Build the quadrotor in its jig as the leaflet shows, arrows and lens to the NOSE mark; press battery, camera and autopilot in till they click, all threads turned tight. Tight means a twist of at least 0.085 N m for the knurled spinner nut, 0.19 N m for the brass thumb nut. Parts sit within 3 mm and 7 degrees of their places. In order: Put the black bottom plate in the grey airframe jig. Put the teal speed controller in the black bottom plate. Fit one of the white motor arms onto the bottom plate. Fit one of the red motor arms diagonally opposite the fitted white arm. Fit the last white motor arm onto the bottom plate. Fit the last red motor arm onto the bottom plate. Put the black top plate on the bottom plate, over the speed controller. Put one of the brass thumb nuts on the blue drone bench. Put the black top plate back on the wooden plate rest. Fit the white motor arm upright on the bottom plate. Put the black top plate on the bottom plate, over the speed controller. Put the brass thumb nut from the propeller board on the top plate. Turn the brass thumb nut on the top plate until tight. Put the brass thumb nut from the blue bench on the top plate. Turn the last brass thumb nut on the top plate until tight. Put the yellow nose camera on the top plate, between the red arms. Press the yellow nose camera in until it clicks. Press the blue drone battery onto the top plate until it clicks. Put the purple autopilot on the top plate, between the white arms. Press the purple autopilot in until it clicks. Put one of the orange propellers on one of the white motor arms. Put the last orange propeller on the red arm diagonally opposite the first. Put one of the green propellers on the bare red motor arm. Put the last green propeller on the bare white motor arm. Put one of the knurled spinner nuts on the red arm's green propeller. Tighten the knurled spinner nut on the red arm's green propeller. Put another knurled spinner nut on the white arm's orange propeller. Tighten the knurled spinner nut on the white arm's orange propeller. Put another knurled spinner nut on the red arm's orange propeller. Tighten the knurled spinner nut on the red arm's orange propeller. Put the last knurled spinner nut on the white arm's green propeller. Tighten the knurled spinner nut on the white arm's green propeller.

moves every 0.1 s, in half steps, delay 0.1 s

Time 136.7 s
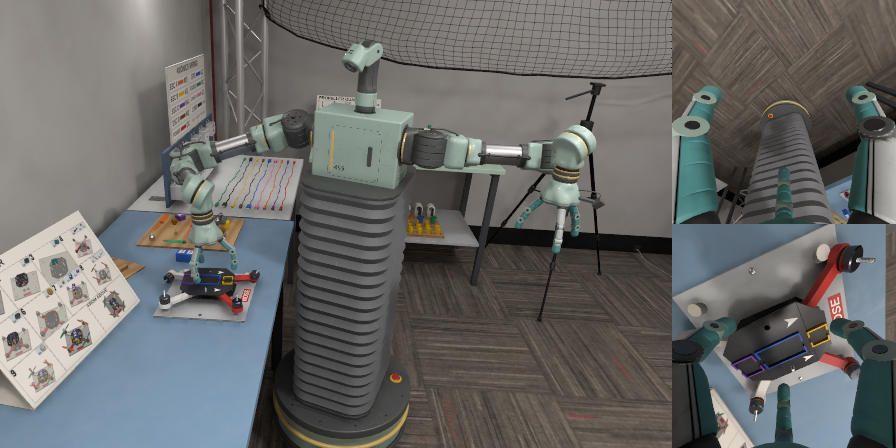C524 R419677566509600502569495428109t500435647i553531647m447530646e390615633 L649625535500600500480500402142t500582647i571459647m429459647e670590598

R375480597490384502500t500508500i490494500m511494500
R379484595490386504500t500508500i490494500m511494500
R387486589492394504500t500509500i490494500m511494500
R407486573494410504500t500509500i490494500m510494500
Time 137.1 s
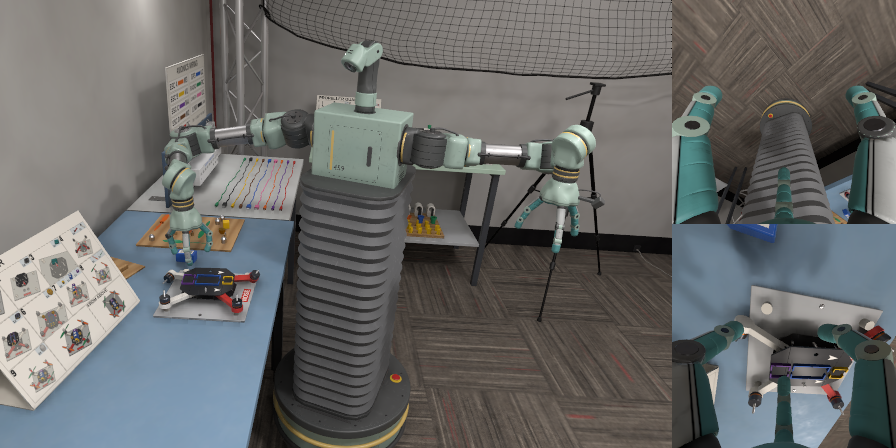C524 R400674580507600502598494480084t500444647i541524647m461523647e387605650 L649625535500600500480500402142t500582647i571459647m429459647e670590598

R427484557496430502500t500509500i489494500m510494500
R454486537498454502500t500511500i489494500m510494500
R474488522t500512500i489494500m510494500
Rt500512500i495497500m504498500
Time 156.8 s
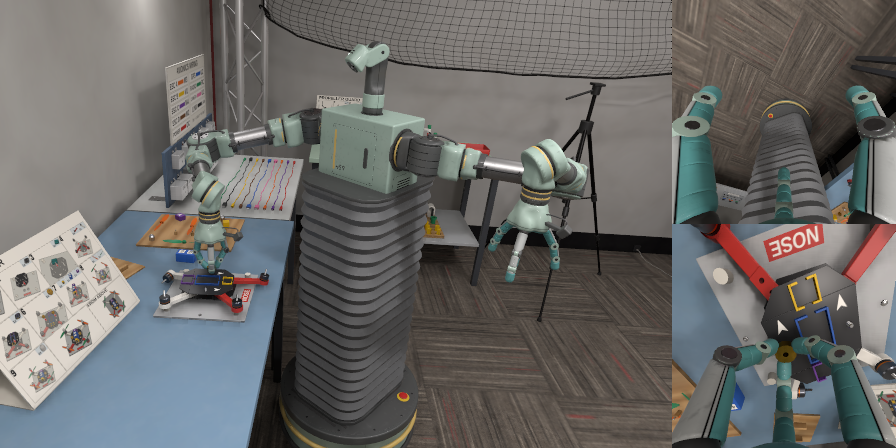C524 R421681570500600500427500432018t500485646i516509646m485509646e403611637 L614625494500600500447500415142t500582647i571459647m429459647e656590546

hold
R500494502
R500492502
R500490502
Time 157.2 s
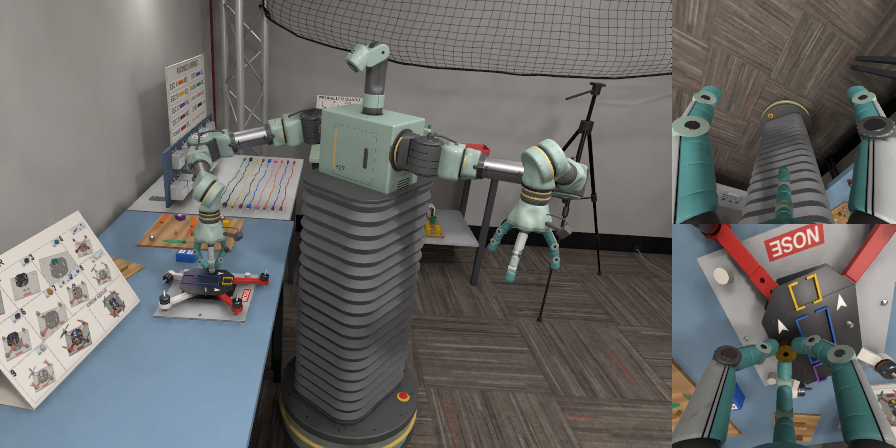C524 R421681570500600500427500432018t500485646i516509646m486509646e403610637 L614625494500600500447500415142t500582647i571459647m429459647e656590546

hold
Rt501511495
Rt501511495
Rt501511495
Rt501511495m513494493
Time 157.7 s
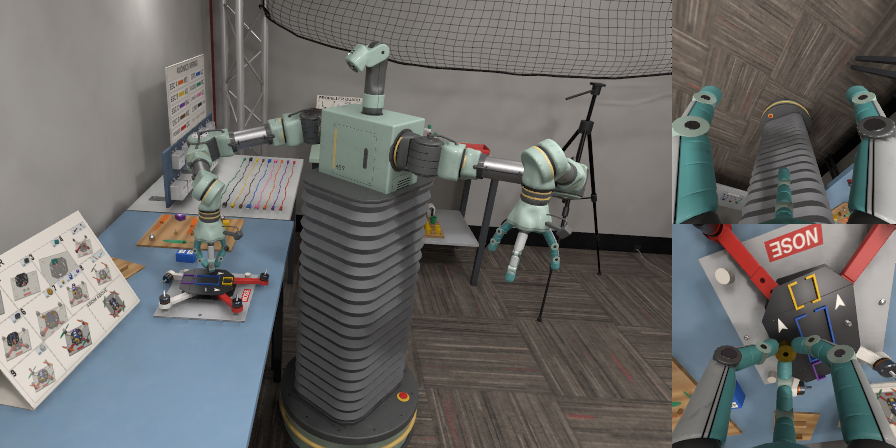C524 R421680570500600500427500432018t500485646i516509646m486509646e403610637 L614625494500600500447500415142t500582647i571459647m429459647e656590546

Rt501511495
Rt501511495
R500500504t501511495
R500504508t501511495
R500508508t501511495
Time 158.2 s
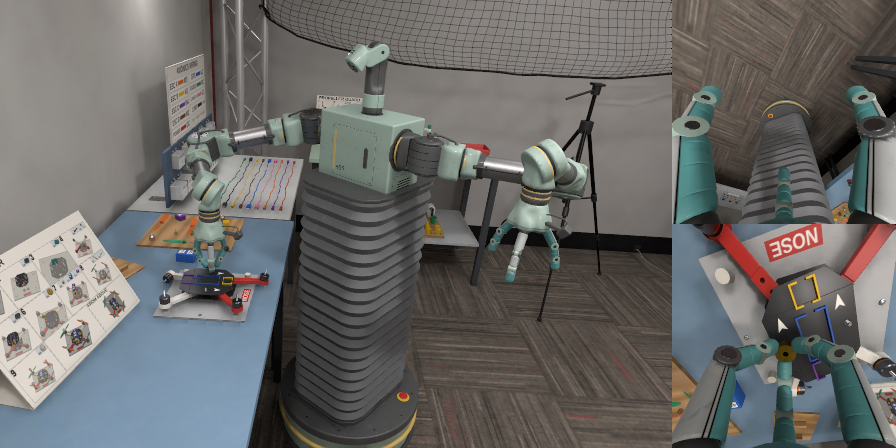C524 R421680570500600500427500432018t500484646i516509646m486509646e403610638 L614625494500600500447500415142t500582647i571459647m429459647e656590546

R500510508t501511495
R500510504t501511495i483490490
R500510504t501511495
R500498502t501511495
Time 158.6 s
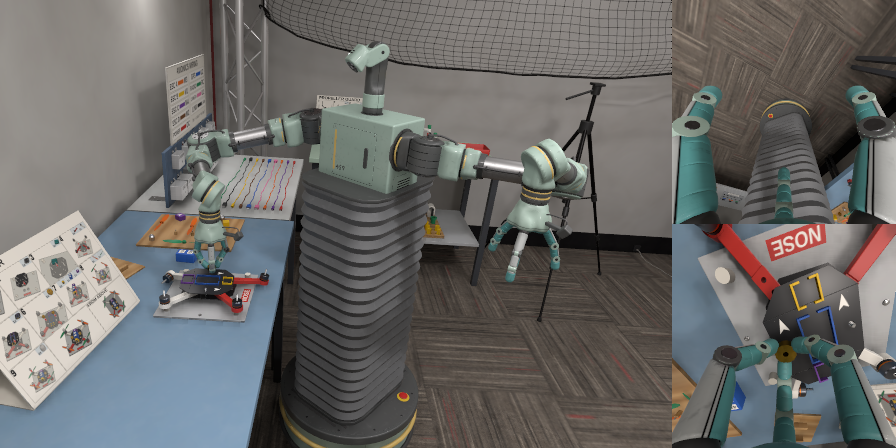C524 R421682571500600500427500432018t500484646i517509646m486509646e403611638 L615625494500600500447500415142t500582647i571459647m429459647e656590546

Rt501511495m512494494
Rt501511495
Rt501511495
Rt501511495
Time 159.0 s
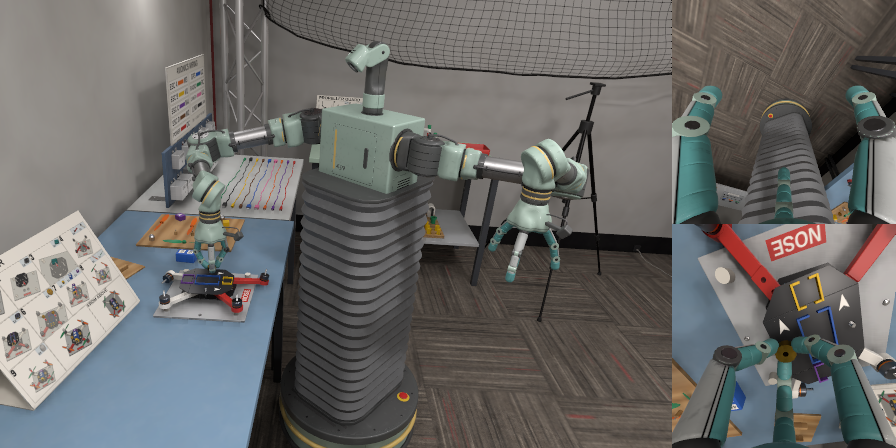C524 R421681571500600500427500432018t500484646i517509646m486509645e403610638 L614625494500600500447500415142t500582647i571459647m429459647e656590546

R500498504t501511495
Rt501511495i482491490
R500496504t501511495
R500492504t501511495
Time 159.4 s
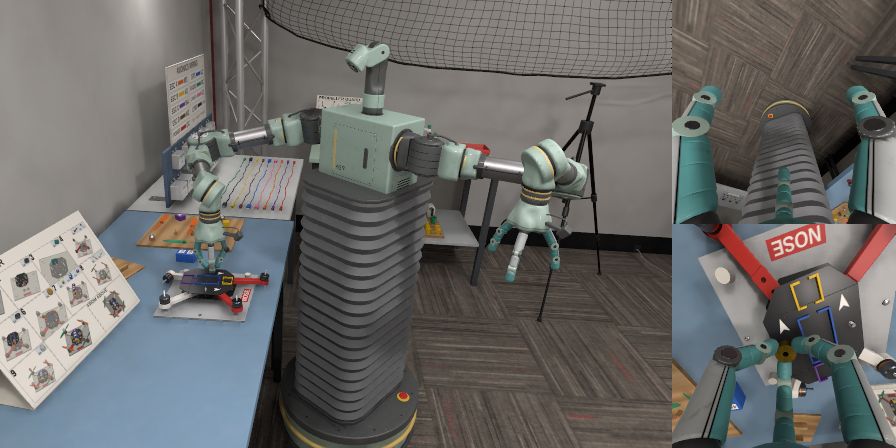C524 R421681571500600500427500432018t500484646i516509646m486509646e403610638 L614625494500600500447500415142t500582647i571459647m429459647e656590546

Rt501511495
Rt501511495
Rt501511495
R500496502t501511495
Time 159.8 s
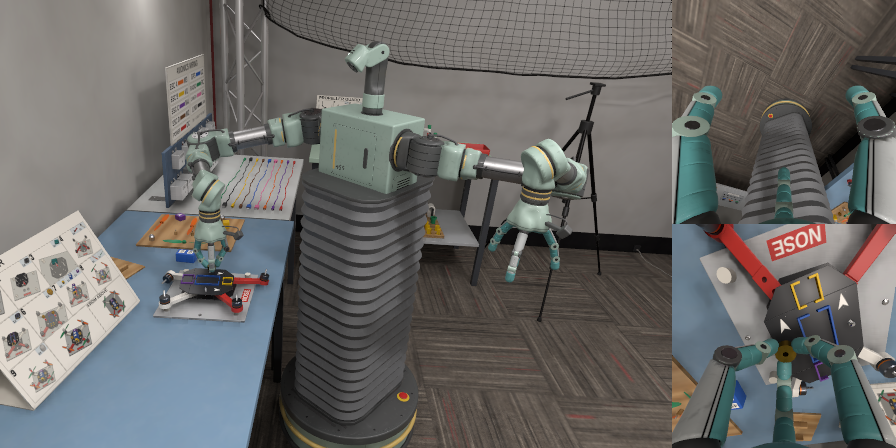C524 R421681571500600500427500432018t500484646i516509646m485509646e403610638 L614625494500600500447500415142t500582647i571459647m429459647e656590546

Rt501511495
Rt501511495
Rt501511495
Rt501511495
R500498502t501511495
R500502502t501511495
R498506500t501511495
R498508502t501511495
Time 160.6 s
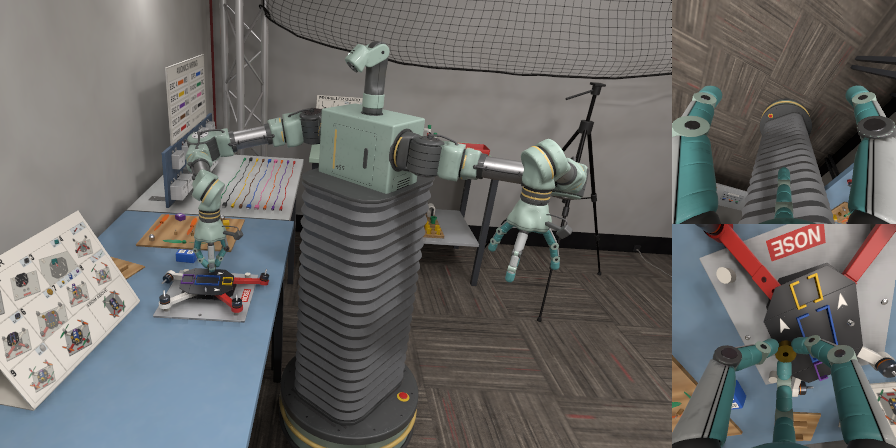C524 R421681571500600500427500432018t500484646i516509646m485509646e403610638 L614625494500600500447500415142t500582647i571459647m429459647e656590546

R500506502t501511495
R500506502t501511495
R500498502t501511495i483490490
Rt501511495
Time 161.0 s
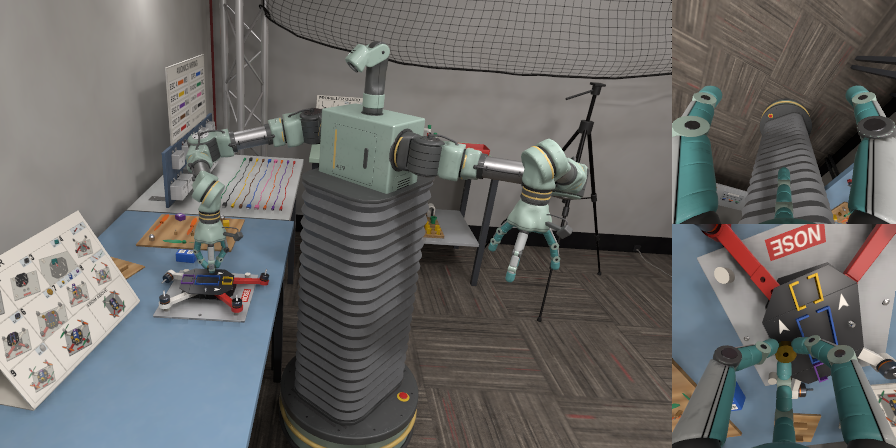C524 R421681571500600500427500432018t500485646i516509646m485509646e403610638 L615625494500600500447500415142t500582647i571459647m429459647e656590546

Rt501511495m513495494
Rt501511495
Rt501511495
Rt501511495
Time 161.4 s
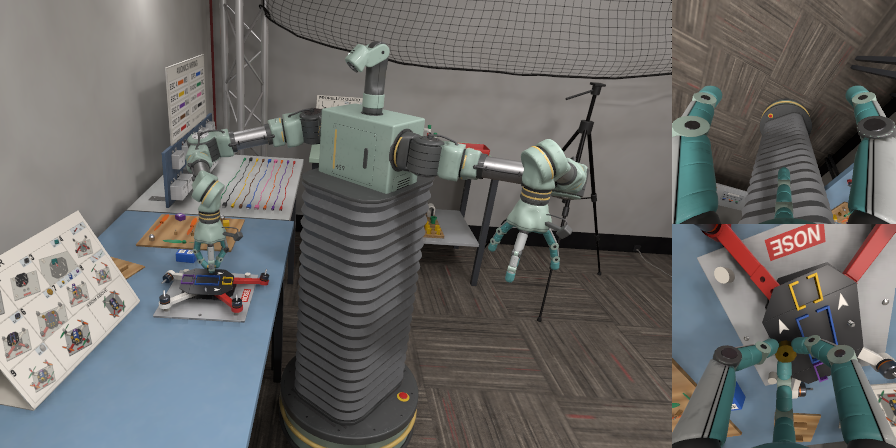C524 R421681571500600500427500432018t500485646i516509646m486509646e403610638 L614625494500600500447500415142t500582647i571459647m429459647e656590546

Rt501511495
R500490504t501511495
R500478504t501512495
R500464506t501512495
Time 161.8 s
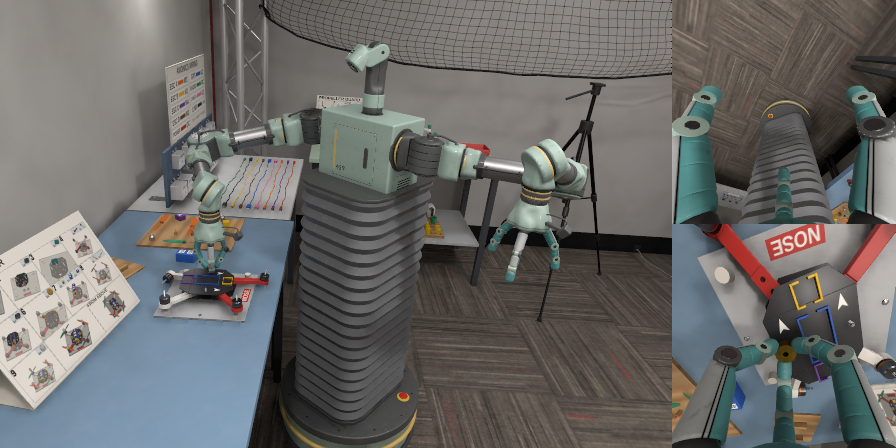C524 R421681571500600500427500432018t500485646i516509646m486509646e403610638 L614625494500600500447500415142t500582647i571459647m429459647e656590546

R500454512t501511495
R502460532t501511495
R503472558498500498500t501511495
R507494592t501511495
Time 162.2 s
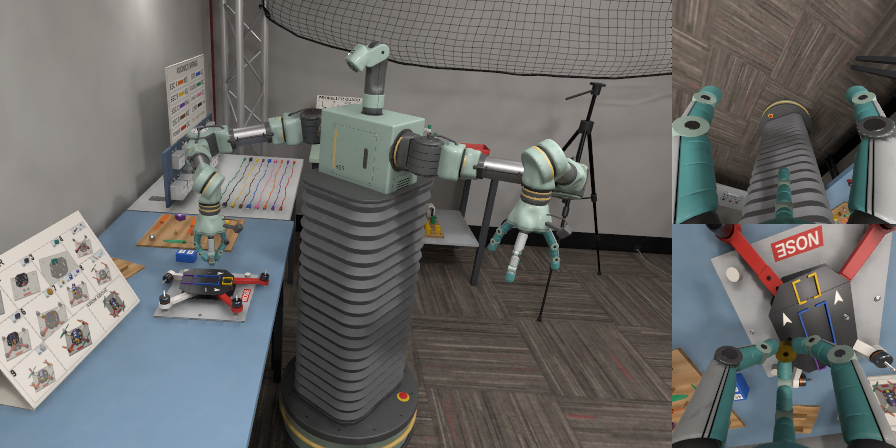C524 R421675574500600500427500432018t500485646i516509646m486509646e402606641 L614625494500600500447500415142t500582647i571459647m429459647e656590546

R511514618498500496500t501511495
R512534636498500496500t501511495
R512548642498500494500t501511495
R512560636t501511495
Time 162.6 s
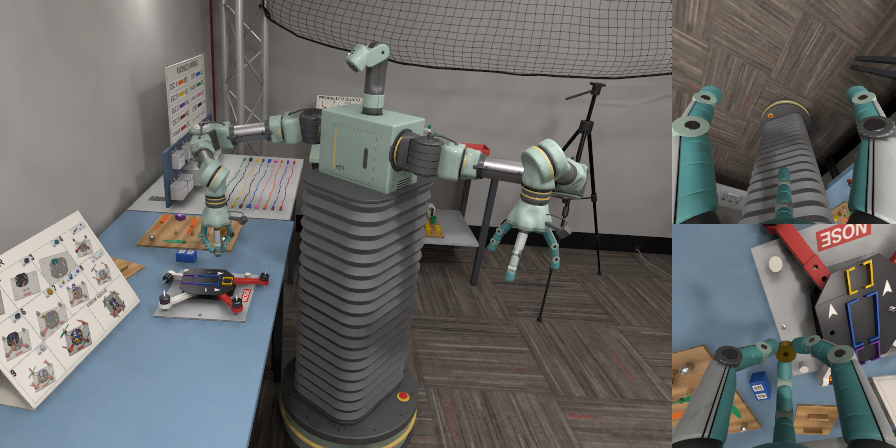C524 R423679593502600499427500432018t500485646i516509646m486509646e401607660 L614625494500600500447500415142t500582647i571459647m429459647e656590546

R511568626498500496500t501511495
R509572602498500496500t501511495
R507570572t501511495
R504554540t501511495
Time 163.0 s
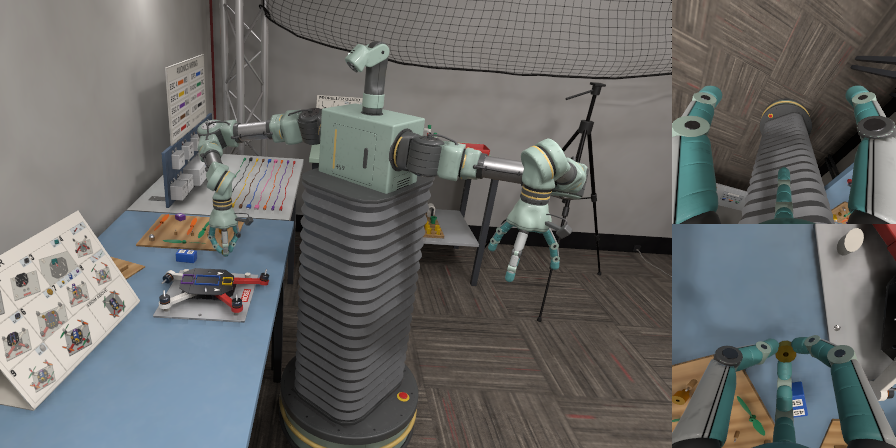C524 R424690610504600498427501432018t500485646i516509646m486509646e404610676 L614625494500600500447500415142t500582647i571459647m429459647e656590546

R502536520t501511495i483490491
Rt501512495
Rt501512495
Rt501511494
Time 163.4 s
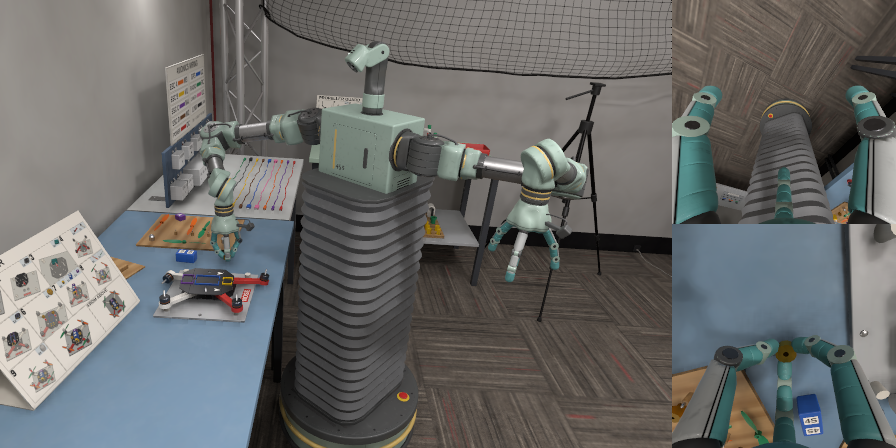C524 R424694612504600498427502432018t500485647i516509646m486509646e405612678 L614625494500600500447500415142t500582647i571459647m429459647e656590546

Rt502511494
Rt502511494
Rt501511495
R500500502t501511495
R500504502t501511495m512493494
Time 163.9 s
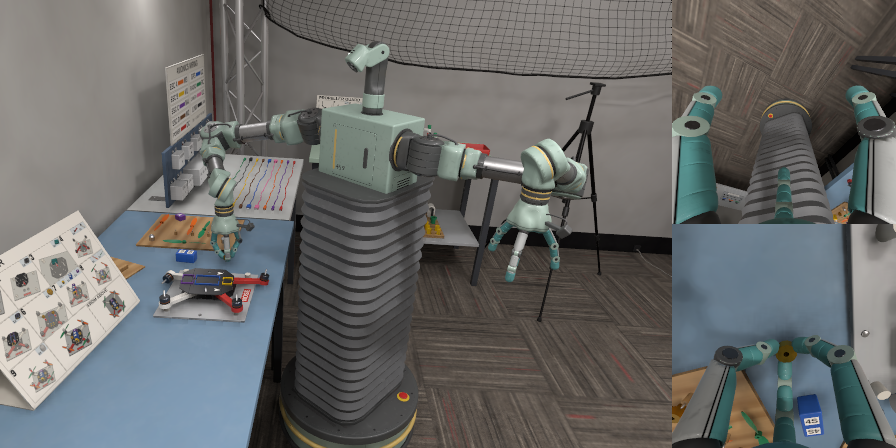C524 R424694612504600498427502432018t500485646i516509646m486510646e405612678 L614625494500600500447500415142t500582647i571459647m429459647e656590546

R502508502t501511495
R502510502t501511495
R502508502t501511495m513494494
Rt501511495
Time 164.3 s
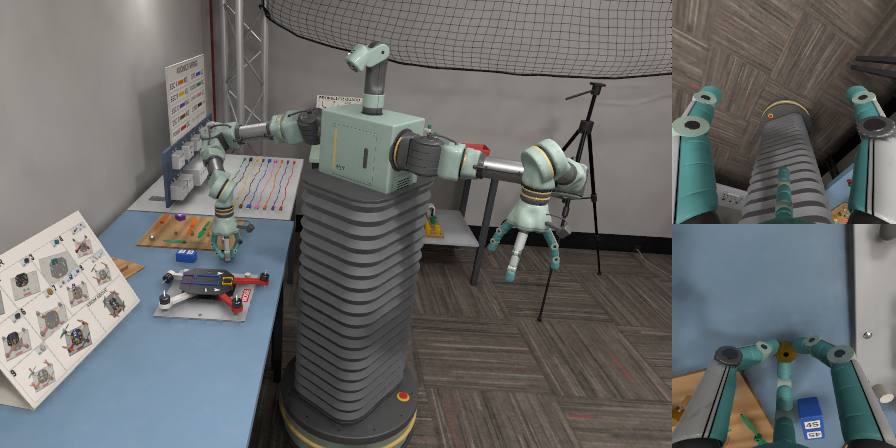C524 R425696612504600498427502432018t500485646i516509646m486509646e405613677 L614625494500600500447500415142t500582647i571459647m429459647e656590546

R500498502t501511495
Rt501511495
Rt501511495
R500498502t501511495
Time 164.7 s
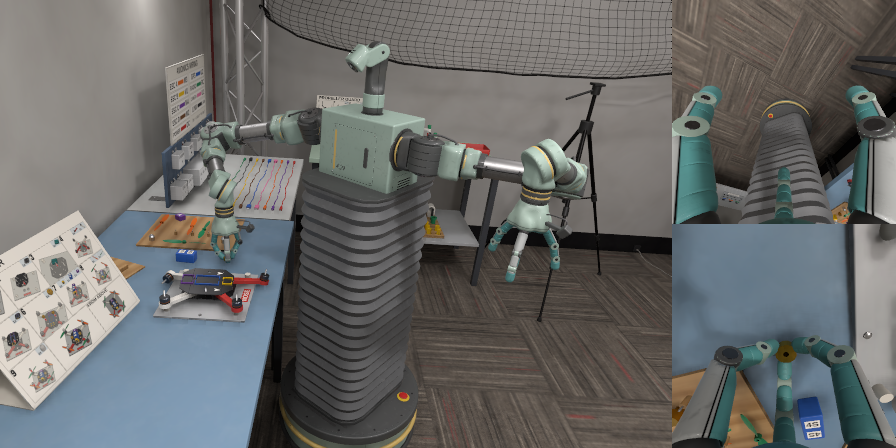C524 R425695612504600498427502432018t500485646i516509646m486509646e405613677 L614625494500600500447500415142t500582647i571459647m429459647e656590546

Rt501511495
Rt501511495
Rt501506497i491495495m507497497
Rt500499500i499500500m501500500
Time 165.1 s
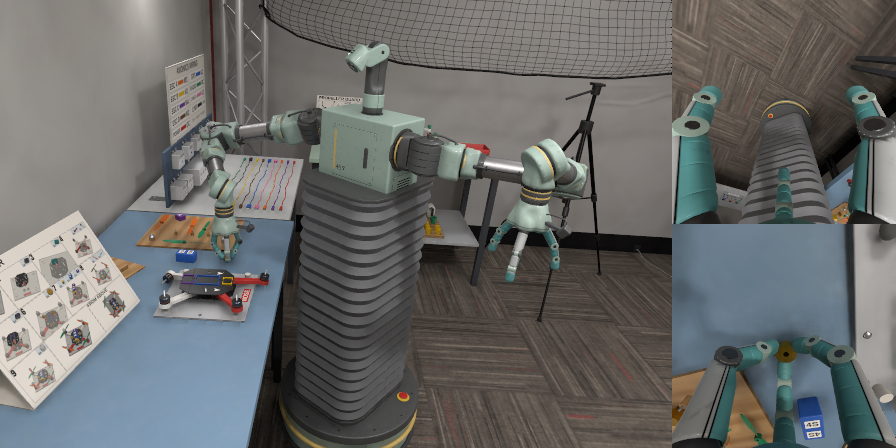C524 R424695612504600498427502432018t500485646i516509646m485509646e405613677 L614625494500600500447500415142t500582647i571459647m429459647e656590546

Rt500498500i501501500m499501500
Rt500498500i502501500m498501500
Rt500497500i503502500m497502500
Rt500492500i506503500m493504500
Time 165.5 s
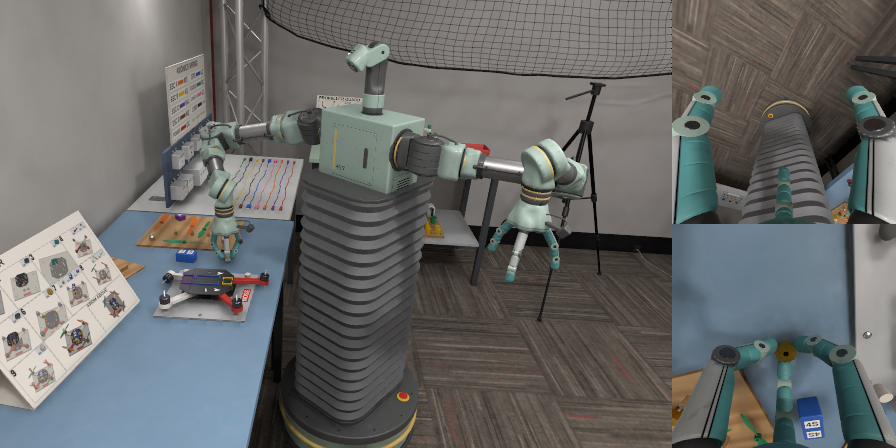C524 R424695612504600498427502432023t500482647i519511647m484510646e405613677 L614625494500600500447500415142t500582647i571459647m429459647e656590546

Ri505503500m494503500
Ri502501500
Rt500498500
hold
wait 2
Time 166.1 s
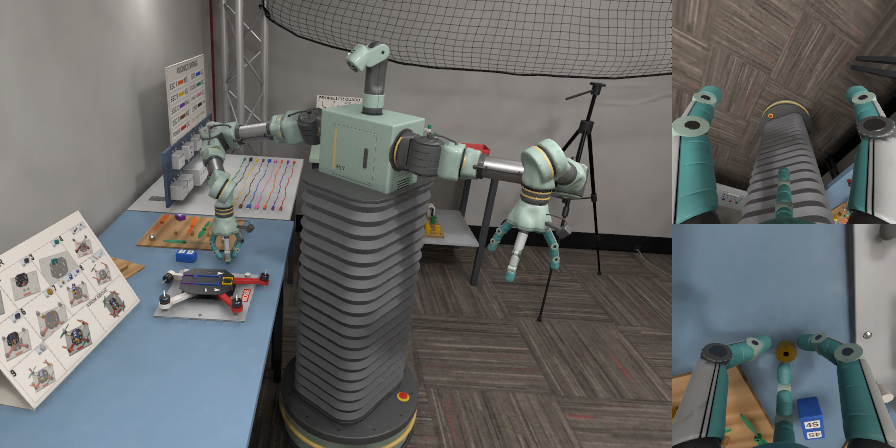C524 R424695612504600498427502432036t500474647i523513647m477513646e405613677 L614625494500600500447500415142t500582647i571459647m429459647e656590546

R500496502
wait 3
R500484502
R500470502500502500500t500496500i504502500m496502500
R500458500500506500500t500487500i511506500m489506500
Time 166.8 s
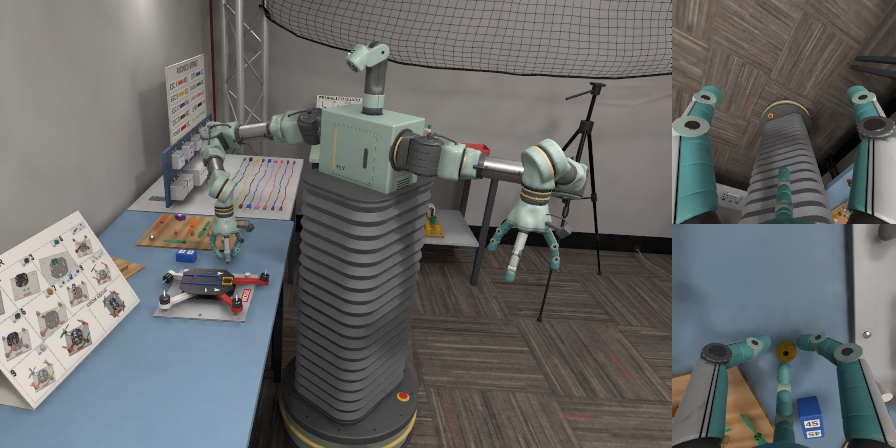C524 R424695612504600498427502432036t500474647i523513647m477513646e405612677 L614625494500600500447500415142t500582647i571459647m429459647e656590546

R498456498502516500500t500480500i518510500m483510500
R494458492504540500500t500475500i522513500m478512500
R490460486506568500500t500474500i523514500m476513500
R486460480508596500500t500474500i524514500m476514500
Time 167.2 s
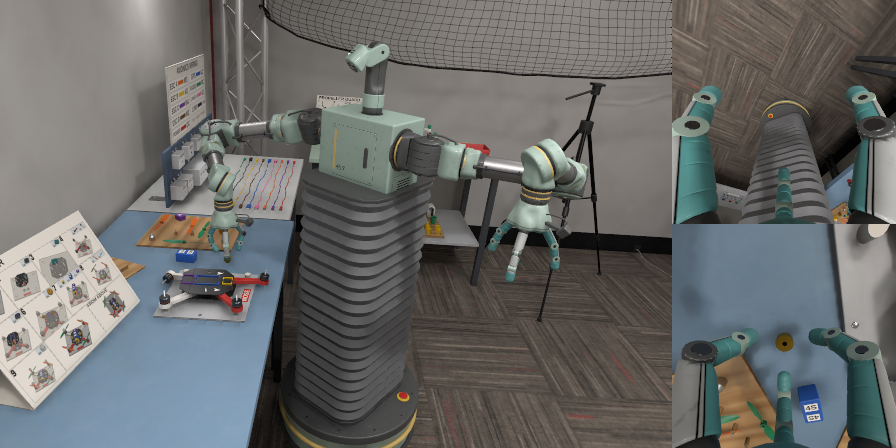C524 R424689612504600498422502437074t500454647i539522647m462522647e404610678 L614625494500600500447500415142t500582647i571459647m429459647e656590546

R482460476510614502500t500474499i524514499m476514499
R480458474512626502500t500482500i518510499m483510500
R480456474512630504500m490506499
R480454474512632506500t500496500m497502500
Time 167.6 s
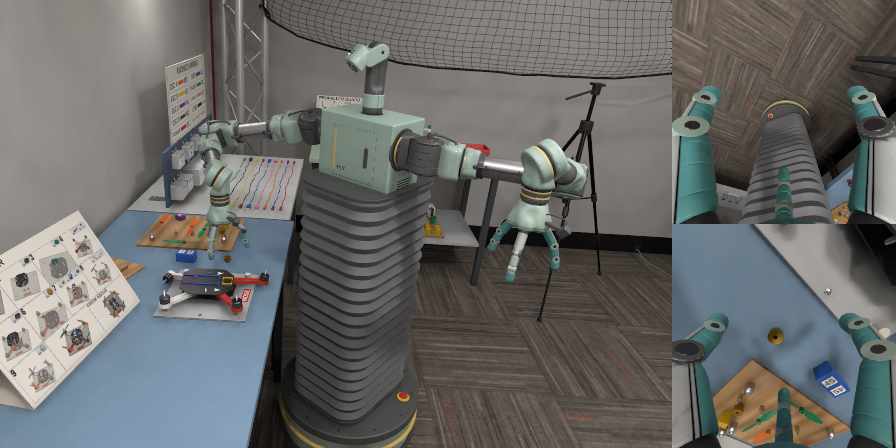C524 R421682608503600502400503496142t500420647i570540647m430540647e403610673 L614625494500600500447500415142t500582647i571459647m429459647e656590546

R482452474510626506500
R484450478508610506500
R486452482506588506500
R492462490504556504500
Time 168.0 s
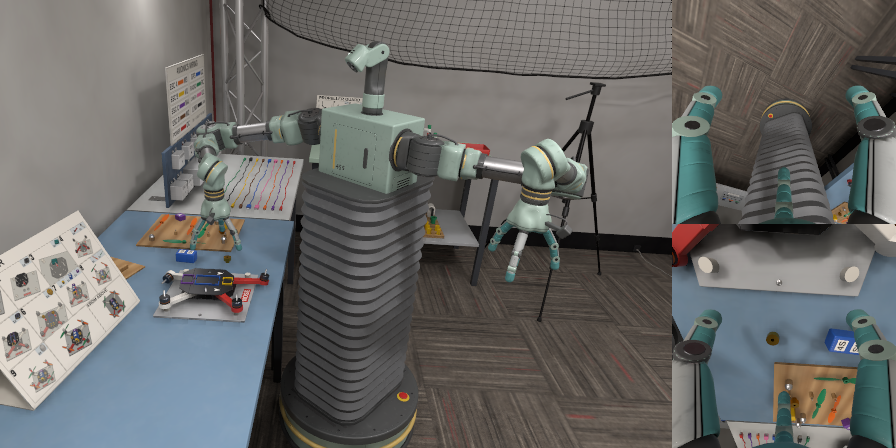C524 R419676604503600505415500553142t500417647i571541646m429541647e403610670 L614625494500600500447500415142t500582647i571459647m429459647e656590546

R496476496504530502500
R498486500502512502500
hold
hold
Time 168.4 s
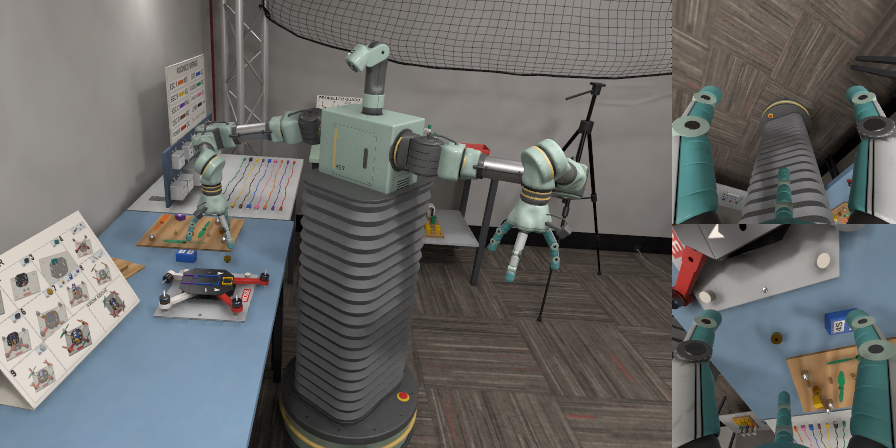C524 R418671602502600507431497572142t500417647i571541646m429541647e402609667 L614625494500600500447500415142t500582647i571459647m429459647e656590546

hold
B500500501
B500498509
B499495525
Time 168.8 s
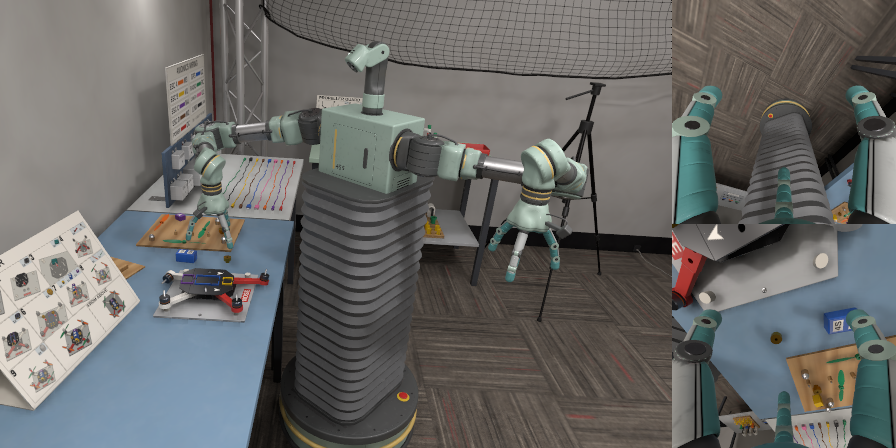C524 R418671602502600507431496572142t500417647i571541646m429541647e402609666 L615625495500600500447500415142t500582647i571459647m429459647e656590547

B498490543
B497487558
B497485567
B497484572
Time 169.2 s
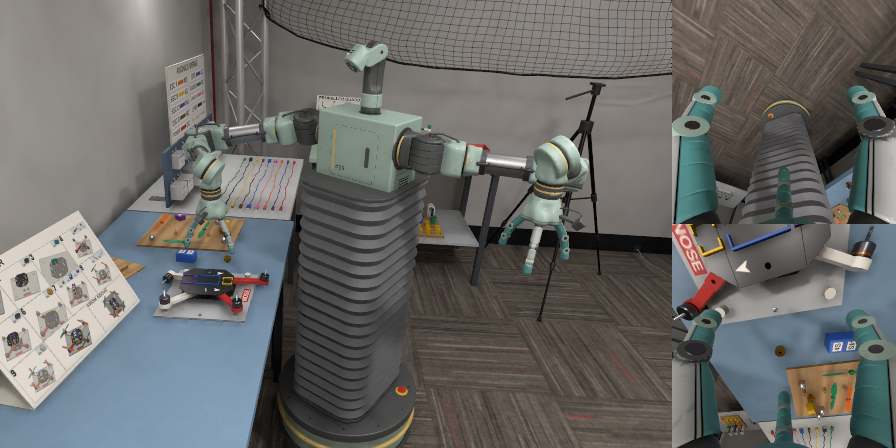C524 R420671588501600507421496561142t500417647i571541646m429541647e394609650 L631625511500600500460500408142t500582647i571459647m429459647e664590568

B498484571
B498486564
B498489551
B499492534
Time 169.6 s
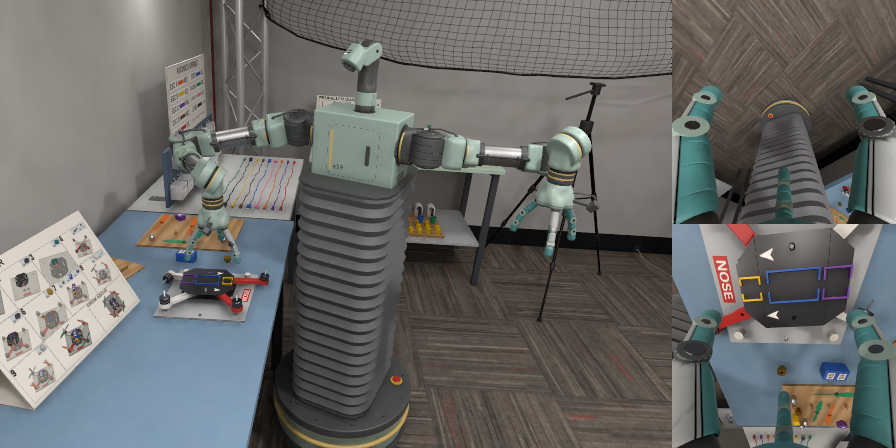C524 R424671573500600507412496548142t500417647i571541646m429541647e390609632 L645624531500600500475500403142t500582647i571459647m429459647e668590590

B500496516
hold
hold
hold
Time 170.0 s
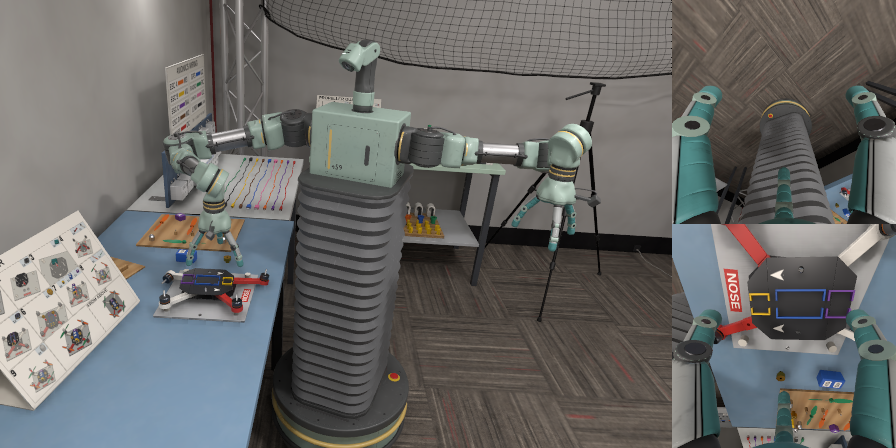C524 R425671569499600507410496544142t500417647i571541646m429541647e388609625 L648625537500600500480500402142t500582647i571459647m429459647e669590600

hold
hold
hold
hold
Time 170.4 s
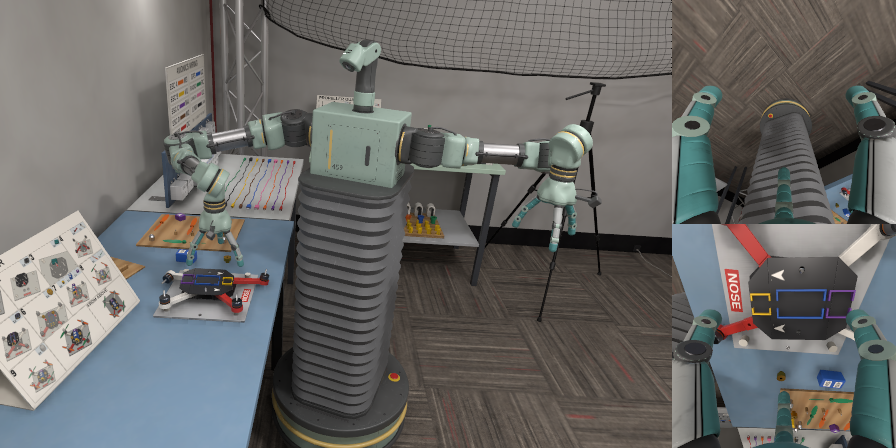C524 R426671570499600507410496544142t500417647i571541646m429541647e388609625 L648625537500600500480500402142t500582647i571459647m429459647e669590600

hold
R498500498500518502500
R496502492502538504500
R494504484502570508500
R492506476502594510500
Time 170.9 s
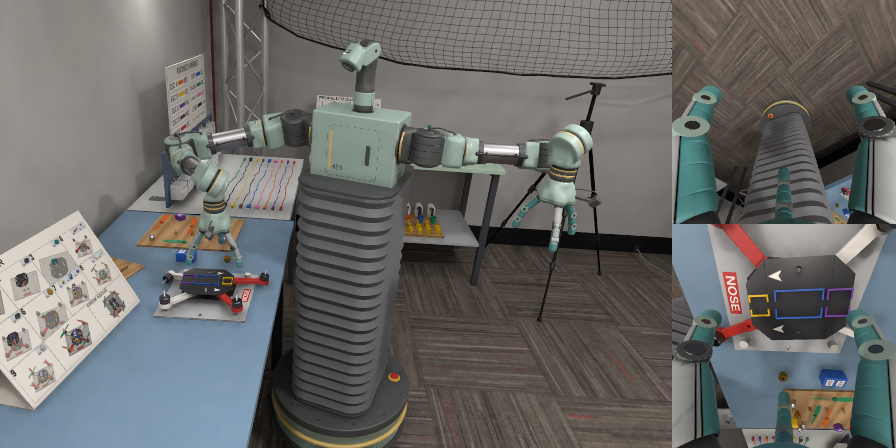C524 R425671569499600508415495553142t500417647i571541646m429541647e389610624 L648625537500600500480500402142t500582647i571459647m429459647e669590600

R492506472502614514500
R490504468502626516500
R490504468502630516500
R490504468502630518500
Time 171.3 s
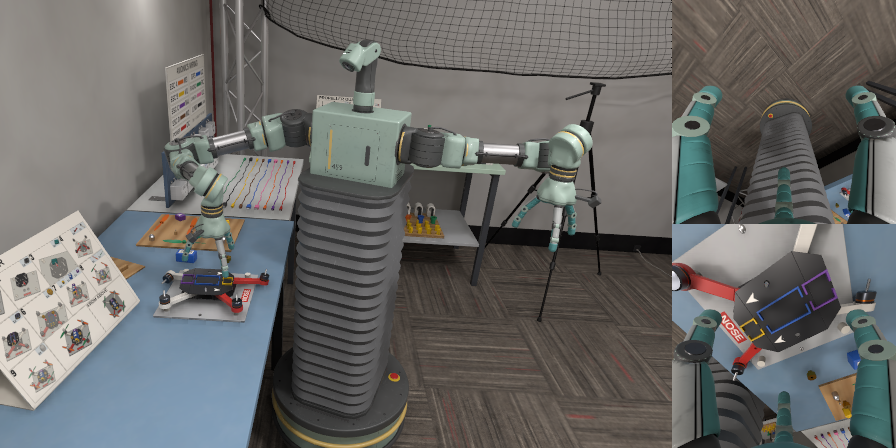C524 R424672564497599510460490591142t500417647i571541646m429541647e391614619 L648625537500600500480500402142t500582647i571459647m429459647e669590600

R490508470500624518500
R492510474500612518500e516512464
R492516480500586514500e510504474
R494520488500558510500e508502480
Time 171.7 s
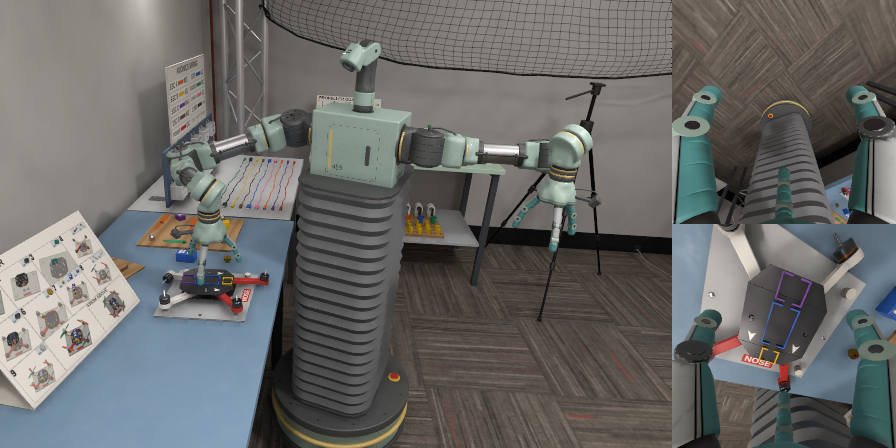C524 R423674559495599513525488596142t500417647i571541646m429541647e394617614 L648625537500600500480500402142t500582647i571459647m429459647e669590600

R496520494500532506500
hold
R500508502
hold
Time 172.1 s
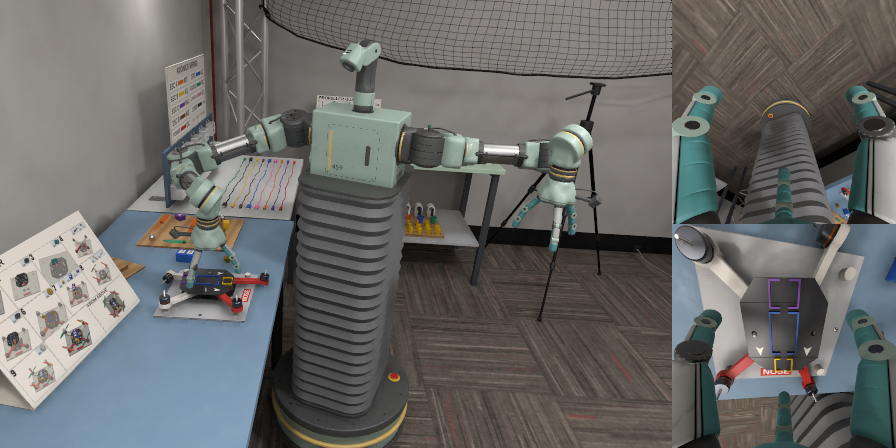C524 R422677558495599514544489589142t500417647i571541646m429541647e394617613 L648625537500600500480500402142t500582647i571459647m429459647e669590600

hold
hold
hold
R498510504498500500500
R498522506
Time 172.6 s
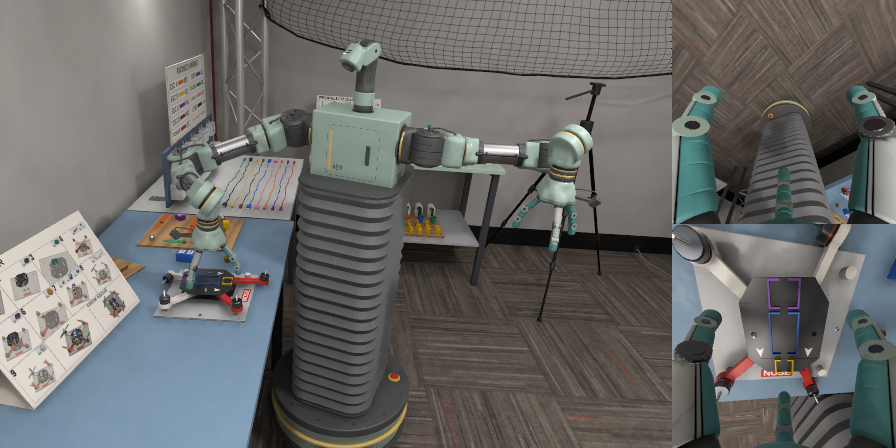C524 R422677558495599514544490589142t500417647i571541646m429541647e394618613 L648625537500600500480500402142t500582647i571459647m429459647e669590600

R498534508
R498540510
R498538510
R498534508
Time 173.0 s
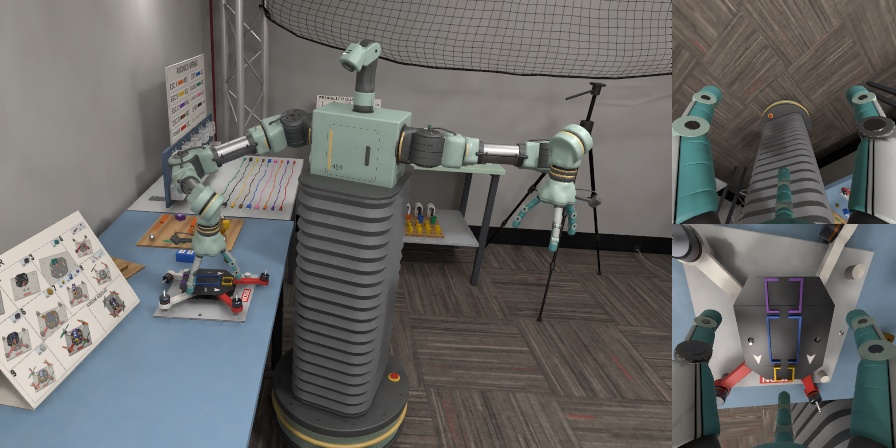C524 R422682559495599514544490589142t500417647i571541646m429541647e395620614 L648625537500600500480500402142t500582647i571459647m429459647e669590600

R498526506
R498518504
R498510504
hold
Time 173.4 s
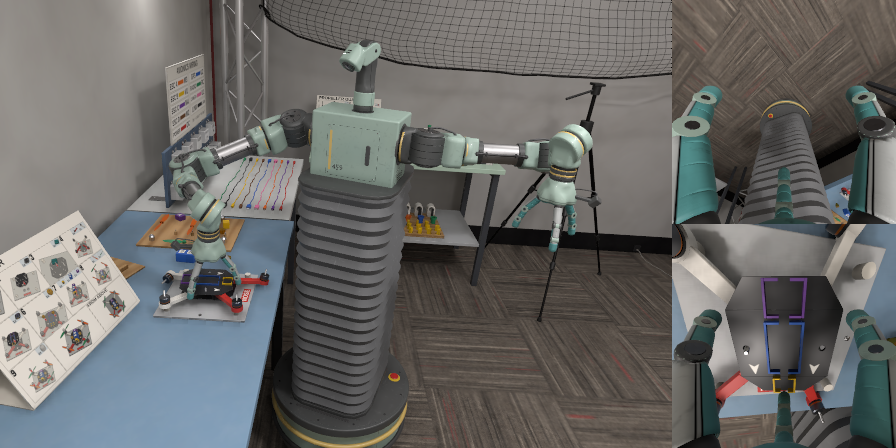C524 R422687559494599514544490589142t500417647i571541646m429541647e395623615 L648625537500600500480500402142t500582647i571459647m429459647e669590600

hold
Rt500505500i496498500m504498500
Ri495498500m504497500
Rt500504500i496498500m504498500
Rt500503500i496498500m503498500
Rt500503500i496497500m504498500
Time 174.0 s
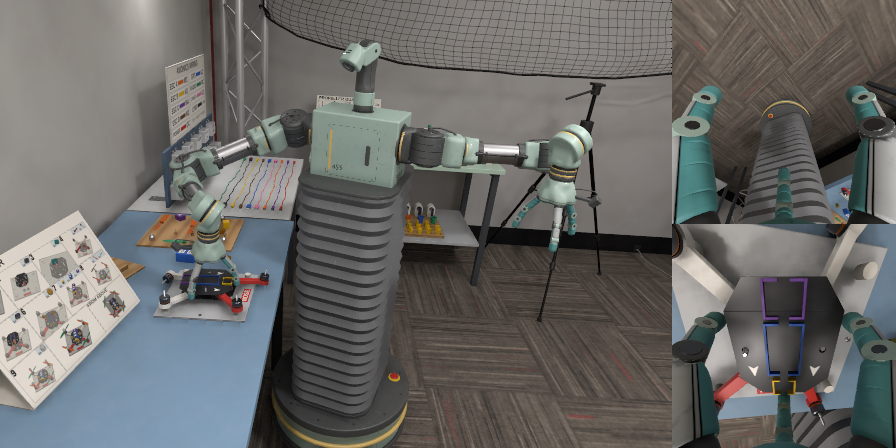C524 R422687559494599513544490589138t500423647i566538647m434538647e395623615 L648625537500600500480500402142t500582647i571459647m429459647e669590600

Rt500503500i496498500
Rt500499500i499499500m501499500
Rt500503501i494497502m505497502
Rt500507502i490494503m510494503
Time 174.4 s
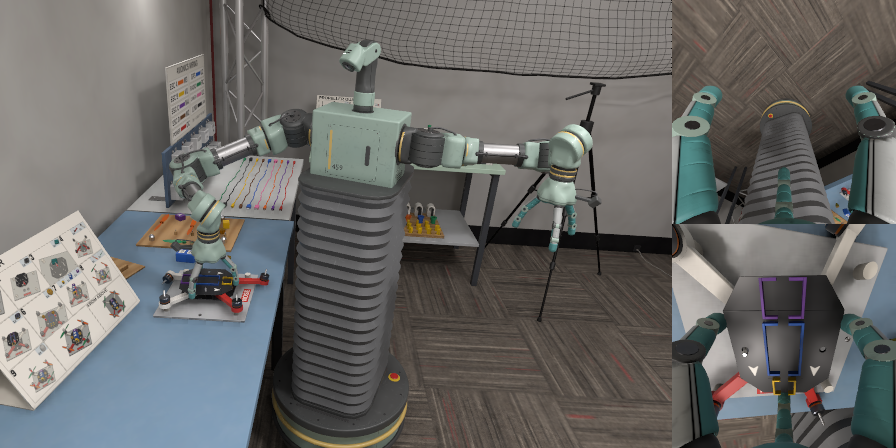C524 R422687559494599514544490589135t500424647i564537646m435538646e395623615 L648625537500600500480500402142t500582647i571459647m429459647e669590600

hold
Rt500508501i490494502m510494502
hold
Ri490493502
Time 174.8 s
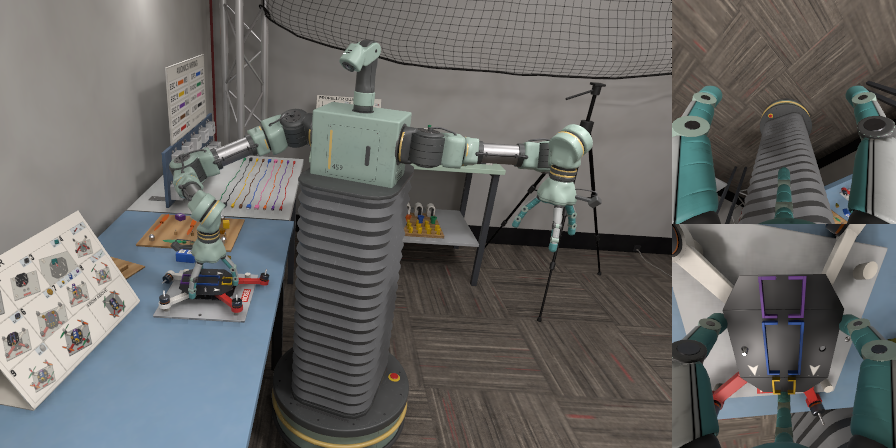C524 R422687559495599513544490589131t500425647i563537647m437537647e395623615 L648625537500600500480500402142t500582647i571459647m429459647e669590600

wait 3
R498496502
R498492502
R498488502
R498486502
